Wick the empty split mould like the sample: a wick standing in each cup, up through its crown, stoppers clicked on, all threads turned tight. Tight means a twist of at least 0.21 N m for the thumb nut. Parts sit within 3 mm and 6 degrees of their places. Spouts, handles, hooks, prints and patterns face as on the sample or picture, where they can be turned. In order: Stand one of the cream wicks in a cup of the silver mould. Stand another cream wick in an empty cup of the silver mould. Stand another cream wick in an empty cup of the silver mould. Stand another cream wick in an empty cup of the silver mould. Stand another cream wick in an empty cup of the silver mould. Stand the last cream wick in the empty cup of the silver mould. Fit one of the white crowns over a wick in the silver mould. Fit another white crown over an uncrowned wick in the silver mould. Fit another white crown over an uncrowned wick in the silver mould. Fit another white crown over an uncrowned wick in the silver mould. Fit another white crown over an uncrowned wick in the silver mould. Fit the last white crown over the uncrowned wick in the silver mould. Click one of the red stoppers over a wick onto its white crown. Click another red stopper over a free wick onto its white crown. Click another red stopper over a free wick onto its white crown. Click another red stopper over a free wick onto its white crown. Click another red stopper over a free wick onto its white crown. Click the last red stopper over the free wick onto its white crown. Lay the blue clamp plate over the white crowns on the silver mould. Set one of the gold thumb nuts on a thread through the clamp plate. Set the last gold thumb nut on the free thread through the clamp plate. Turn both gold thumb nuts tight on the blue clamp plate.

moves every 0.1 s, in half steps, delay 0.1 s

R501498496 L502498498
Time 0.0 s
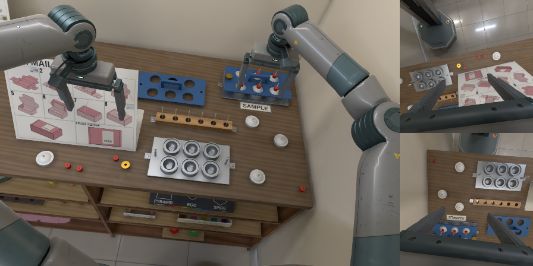C557 R571682407500600500401500515128e617626336 L450670367500600500401500515128e396590301

hold
L499498496
R502498498 L495496495
L488496492
L480496490502498500500
L473496487e484506483
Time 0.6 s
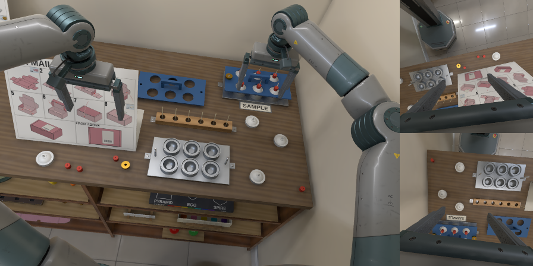C557 R571682408500600500401500515128e616626336 L448670367500600500401500515128e395591300

L468494484502496498500e481506477
L464494481e478508474
L459496478502496498500e473514469
L454500474502496498500e469518465
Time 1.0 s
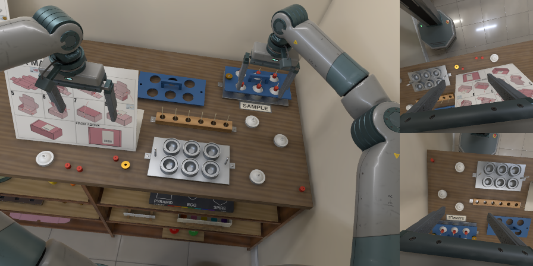C557 R571682407500600500401500515128e616626336 L443669365501600501401501513128e391592295

L449502471501496496500e466522462
L449504467e463528458
L448508465501496494500e463532456
L450512463501498494500e461538457
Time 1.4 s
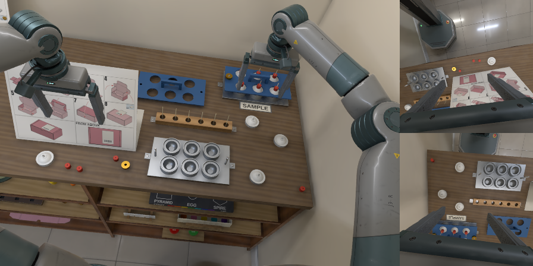C557 R571682407500600500401500515128e616626336 L435670360504600502401504511128e385597287

L452516463498498492500e458544455
L455520460498500492500e459550457
L461526459498502490500e459556457
L467530458500504488500e462562461
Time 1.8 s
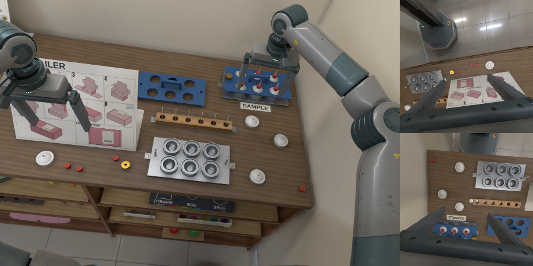C557 R571682407500600500401500515128e616626336 L427673355508600501401508510128e377605279

L473536458500506488500e462570463
L482542459499508486500e463578467
L492546461497510486500e466580474
L503548465497512484500e470584484
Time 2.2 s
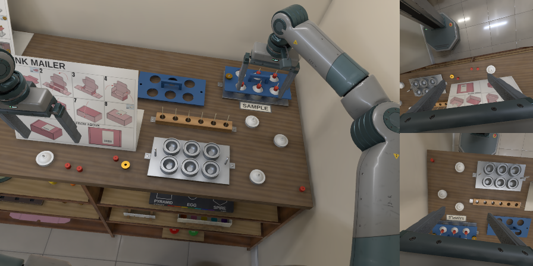C557 R571682407500600500401500515128e616626336 L423679349516599501402516513128e371618272

L514550467497514484500
L523552471499518484500e480594500
L534552475501522484500e482598504
L544552477501526484500e489602518
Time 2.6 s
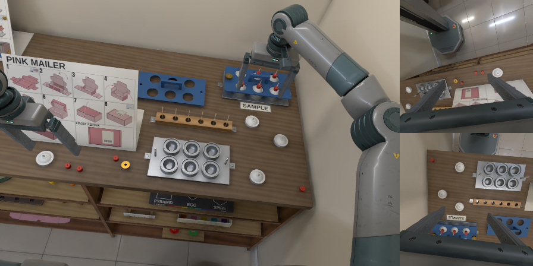C557 R571682408500600500401500515128e616626336 L424687344525597498405525521128e367632271

L555550481501528484500e493602528
L564546485501530485500e500608539
Re491502504 L573542489503534485500e506608550
L580536492504536487500e512602561
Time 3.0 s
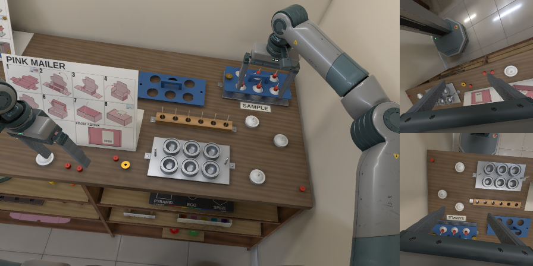C557 R571682407500600500401500515128e616626336 L433695342533594495412533535128e366646275

L587530495506540489500e520596569
L591524498506542491500e525584577
L594518500509544492500e533572585
L596512499509544492500e540562590
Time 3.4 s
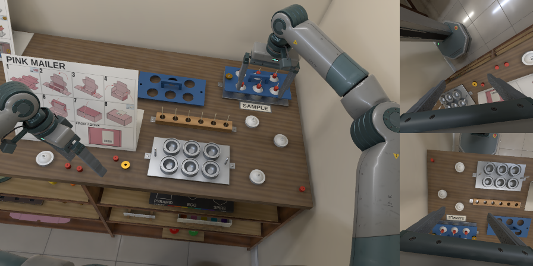C557 R570682408500600500401500515128e616626336 L446701342537592490424537553128e370660286

L596508499509546496500e545554595
L594502500512546498500e550540596
L591498498512546500500e552526596
L587492497513546502500e551514592
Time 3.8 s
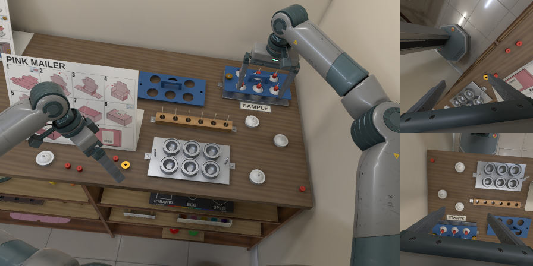C557 R571682408500600500401500515128e616626336 L459702342536592486438535570128e375666297

L583490498515546503500e555506591
L579486497515544505500e559496590
L575486495516544507500e563492589
L568484495516542509500e560480584
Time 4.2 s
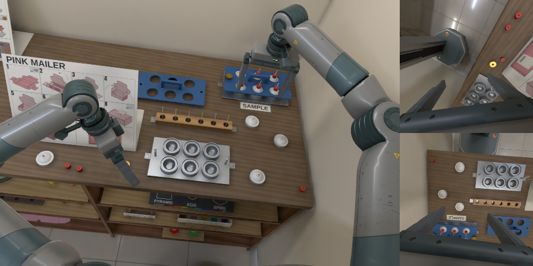C557 R571682408500600500401500515128e616626336 L472701342531594484458529586128e383667311

L562482496516540511500e563474581
L556480495515540511500e558468574
L550480494515538511500e556464566
L544482495515534513500e557462562
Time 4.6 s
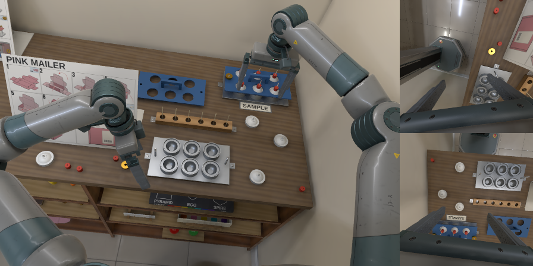C557 R571682408500600500401500515128e616626336 L483699342521597486480518596128e395662327

L538482496515532513500e554458555
L534482497515530513500e551458549
L530482496513528514500e545462544
L526484497513524512500e546460538
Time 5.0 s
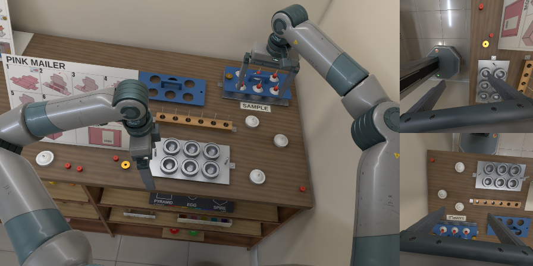C557 R571682408500600500401500515128e616626336 L489696342512599491496509599128e403655335

L522484498511522512500e539462533
L518486498510518510500e536468529
L516486497510516510500e533470524
L514488497508514509500e526474519
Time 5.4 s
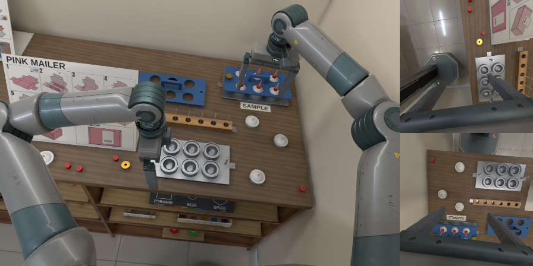C557 R571682408500600500401500515128e616626336 L492694342505600496507504600128e408650340

L510490498507512507500e525480515
L508492498505508505500e518482511
L505494497503506504500
hold
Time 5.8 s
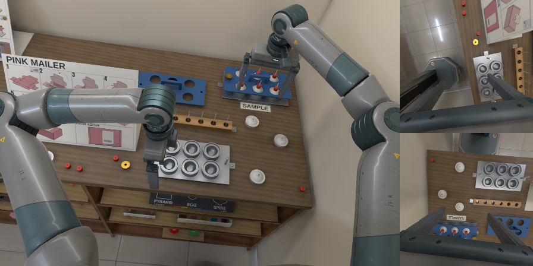C557 R571682408500600500401500515128e616626336 L493693342501600499513501599128e411647341

hold
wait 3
L503496495
hold
hold
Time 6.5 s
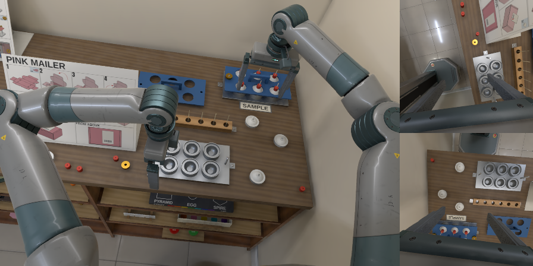C557 R571682408500600500401500515128e616626336 L494693341500600499514501599128e412646342

hold
L502496498
R501488496e495496503 L502488498e502492502
R501472496e495480503 L502472498e502476502
R501454496e495460503 L504452497e502458502
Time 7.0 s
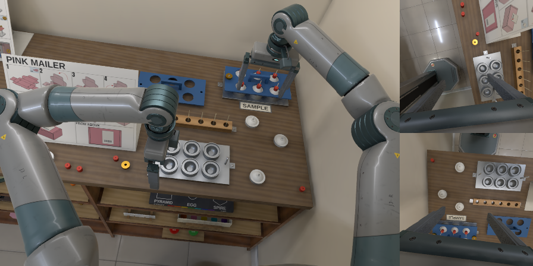C557 R571681408500600500401500515128e616626336 L494692341500600499514501599128e412645342

R501438496e492444502 L503436495e504442501
R501426496e490436502 L501426496e505436503
R502426498e490436502 L501426496e502434502
R502430498e490438502 L502430498e502438502
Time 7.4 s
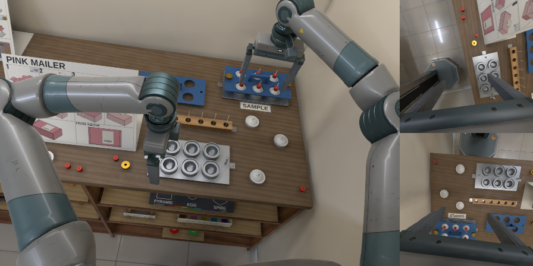C557 R571670407500600500401500515128e616615336 L494681341500600500514500599128e412634342

R502442498e495446503 L502442498e502444502
R504458497e496460503 L502460498e502460502
hold
hold
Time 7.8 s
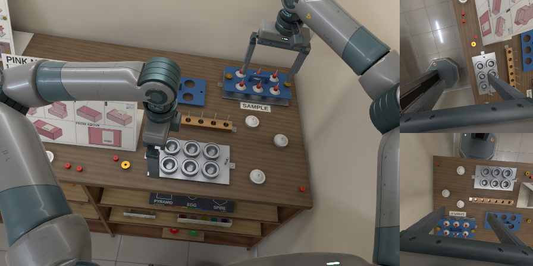C557 R571663407500600500401500515128e616608336 L494674341500600499514501599128e412627342

hold
hold
hold
hold
R501498496 B500502499
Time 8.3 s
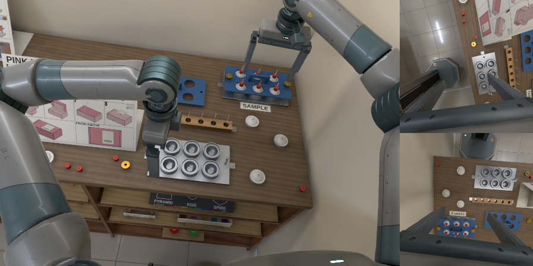C557 R571663408500600500401500515128e617607336 L494673341500600499514501599128e412626342

B501509498
B503519495
B505529492
B507538489
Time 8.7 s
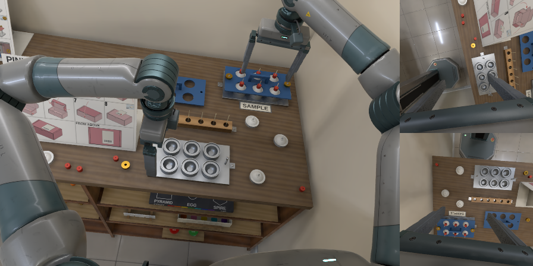C557 R568663409500600500401500516128e611607337 L490673343500600500516500599128e407626346

B509546487
B510553485
B510559484
B511563482
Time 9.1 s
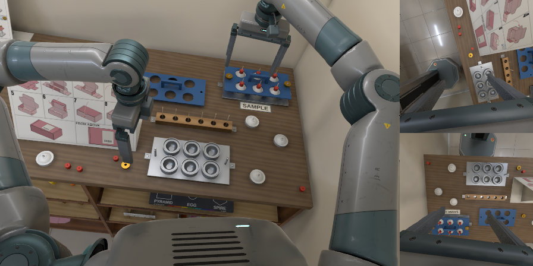C557 R553663415500600500402500520128e595607341 L473673353500600499520501598128e391626358

B512565481
B512567481
B512567482
B511565482
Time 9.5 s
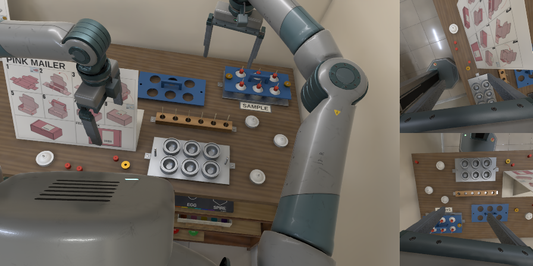C557 R536663422500600500403500526128e574607346 L452673365500600499526500597128e371626375

B511561483
B510556484
B509550486
B507543488
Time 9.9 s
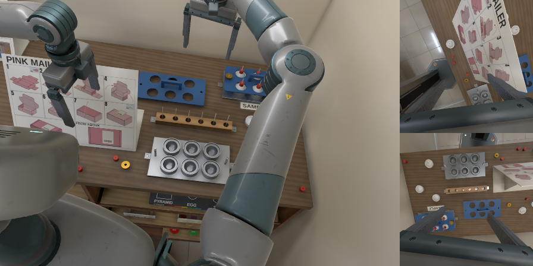C557 R523663429500600500405501530128e560607351 L437673376500600499530501595128e358626387

B506534490
B504525493
B503515496
hold
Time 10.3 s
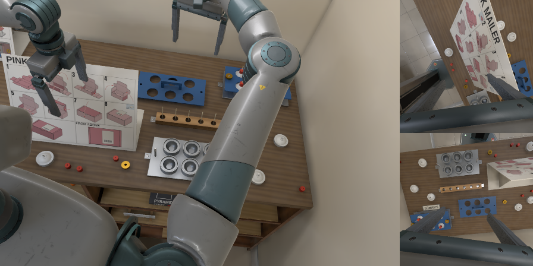C557 R515663434500600500405500532128e549607354 L428673383500600499532501595128e349626397

hold
hold
hold
hold
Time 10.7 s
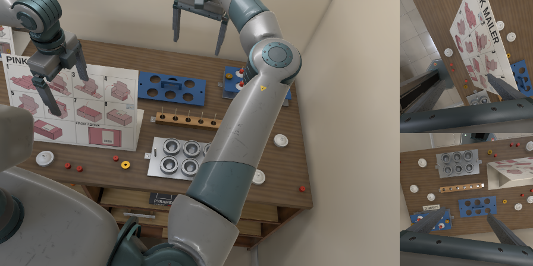C557 R516663433500600500405500533128e548607355 L429673382500600499532500595128e348626398

hold
hold
hold
hold
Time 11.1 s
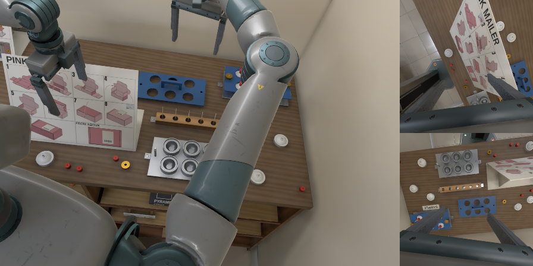C557 R515663434500600500405500532128e548607355 L428673383500600499532501595128e347626398

R498494492500502500500
R492496489500504502460
R480514482500512502460
R470542473500520500460
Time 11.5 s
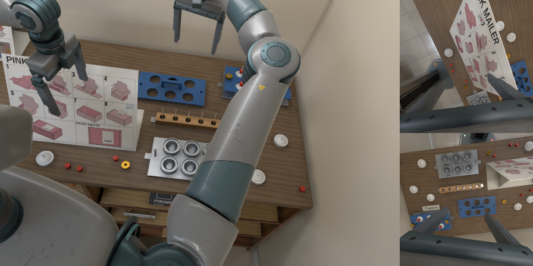C557 R514663433500600500406500535088e548607355 L428673383500600499532501595128e347626398

R462574465500526500460
R455598458500530500460
R452612454500532500478
R448620453500534502500
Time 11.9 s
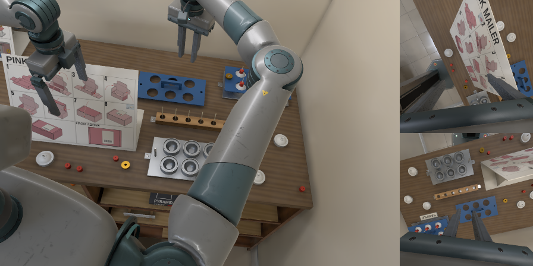C557 R508676427500600500413500548026e552613354 L428673383500600499532501595128e347626398

R446622454500534502500
R448622453500534502500
R448624453500532500500
R450622455500532500500
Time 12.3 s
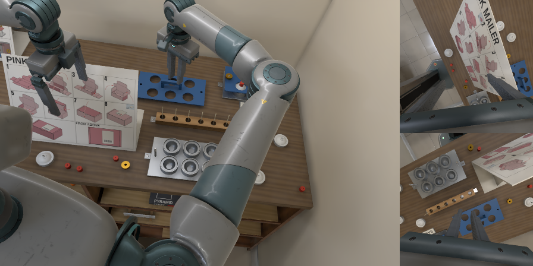C557 R499696421500600500423500564026e554623355 L428673383500600499532501595128e347626398

R453618458500528500500
R460610465500524502500
R473588475500518502500
R487564484
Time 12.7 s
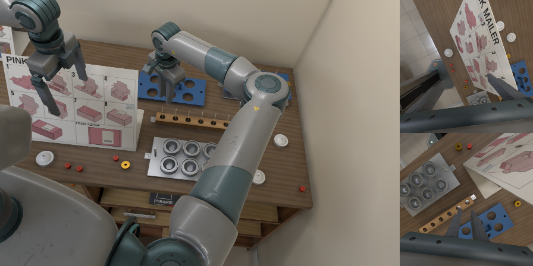C557 R493714415500600500433500574026e552633356 L428673383500600499532501595128e347626398

R494536491
hold
hold
hold
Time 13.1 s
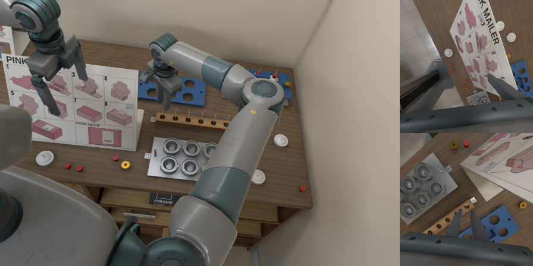C557 R492719415500600500434500575026e552636356 L428673383500600499532501595128e347626398

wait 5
R501496496
hold
hold
R501496496
hold
hold
hold
R502508498
R502518498
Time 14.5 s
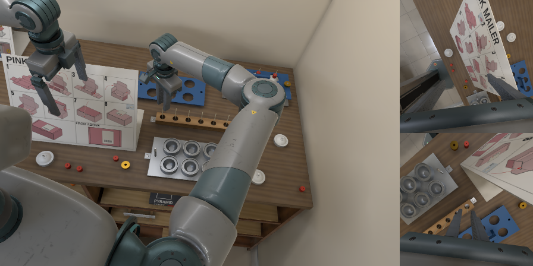C557 R492719414500600500434500575026e552636356 L428673383500600499532501595128e347626398

R501528496e493512504
R501532496
R501530496
R500526498
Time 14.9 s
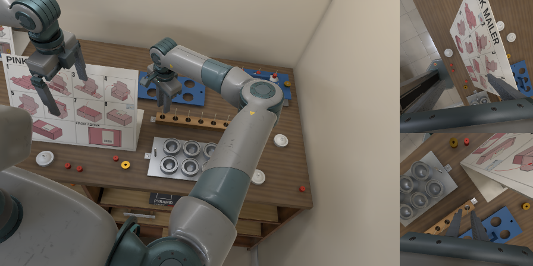C557 R492723414500600500434500575026e552638356 L428673383500600499532501595128e347626398

R500518498
hold
hold
hold
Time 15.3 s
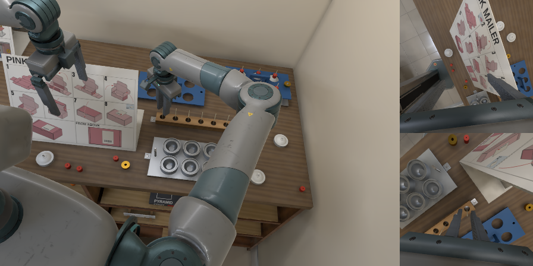C557 R492726414500600500434500575026e551639356 L428673383500600499532500595128e347626398

R502498498500500500474
hold
hold
hold
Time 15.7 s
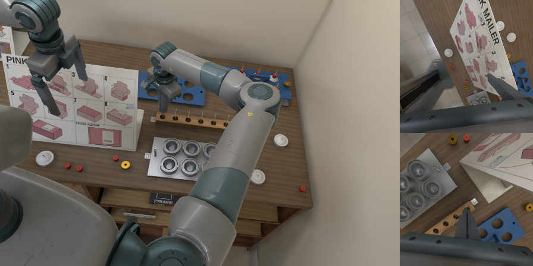C557 R492726414500600500434500575001e551639356 L428673383500600499532500595128e347626398

R501490496
R501478496
R501452496
R502422498
R501392494
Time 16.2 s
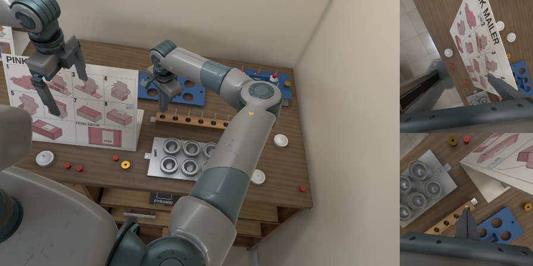C557 R492722414500600500434500575001e552636356 L428673383500600499532501595128e347626398

R504370489
R506368470
R511376443
R515398413
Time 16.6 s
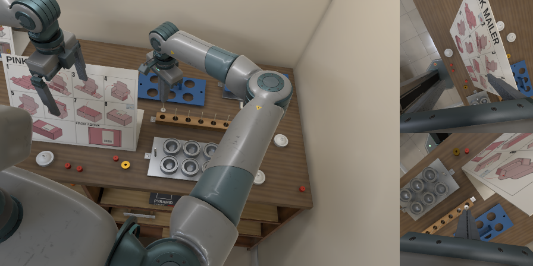C557 R492703412500600500434500575001e556625354 L428673383500600499532501595128e347626398

R520428386
R524458367
R526482356e576482442
R526496352e570490443
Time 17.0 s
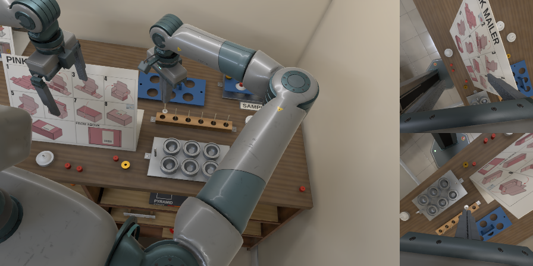C557 R495692395500600501434499575001e567618346 L428673383500600499532501595128e347626398

R526510352e564498444
R523534361
R520564378
R517590403
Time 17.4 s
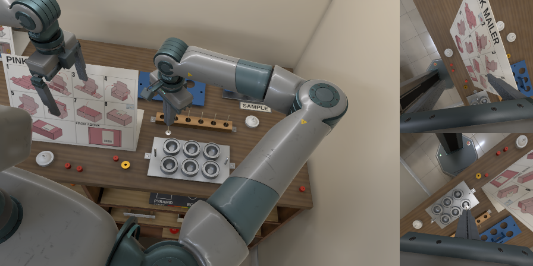C557 R499693376500600501434499575001e575618339 L428673383500600499532501595128e347626398

R509608435498500500500
R505604462
R502584481
R500556492e496532503
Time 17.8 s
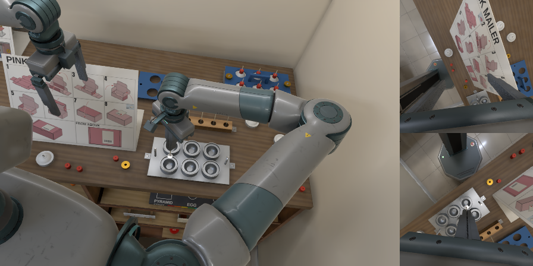C557 R501710363500600500434500575001e580630335 L428673383500600499532501595128e347626398

Re496514503
hold
hold
hold
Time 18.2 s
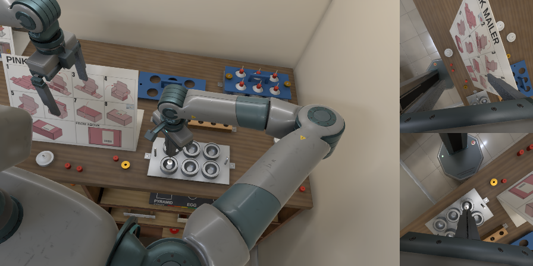C557 R501715363500600500434500575001e580632335 L428673383500600499532500595128e347626398

hold
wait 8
R499512496
R500524498
R500538498
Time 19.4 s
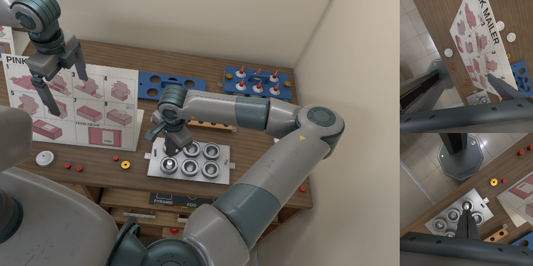C557 R501717363500600500434500575001e579633336 L428673383500600499532500595128e347626398

R500544498
R500540498
R500530498
R500516498
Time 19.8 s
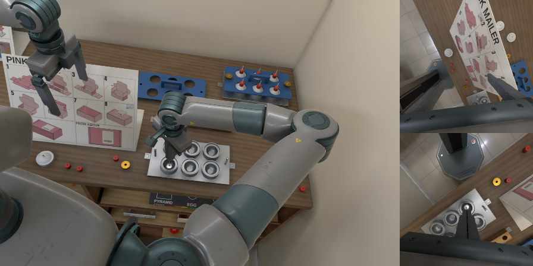C557 R501723363500600500434500575001e579638336 L428673383500600499532501595128e347626398

R500506498500500500517
hold
hold
hold
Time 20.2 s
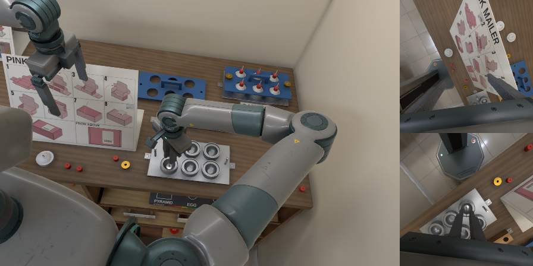C557 R501724363500600500434500575018e579638336 L428673383500600499532500595128e347626398

hold
R502486498
R502472498
R502446500
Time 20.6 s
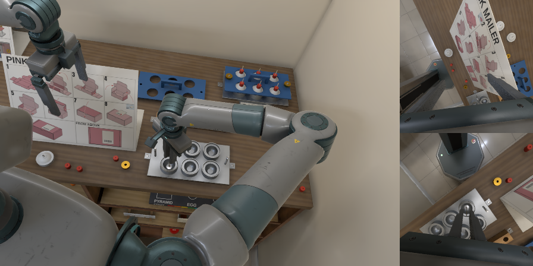C557 R501723363500600500434500575018e579637336 L428673383500600499532501595128e347626398

R507428505
R527424521498496502500
R551432541495492505508
R576452562493490507500e531470463
